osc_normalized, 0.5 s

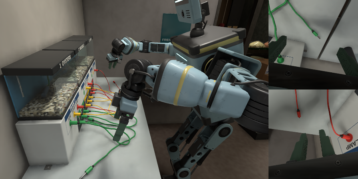R 554 -356 171, 26 -41 -87, 83 56 -1, 26. L 494 406 198, 33 1 -94, -1 100 1, 110. Base. Camera 478 856 545, -8 -90 -42, -100 7 3

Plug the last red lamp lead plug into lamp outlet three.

[-0.146, -0.255, -0.332, -0.014, -0.008, -0.378, 0.52, 0.000, 0.000, 0.000, 0.000, 0.000, 0.000, -0.99, 0.000, 0.000, 0.000]
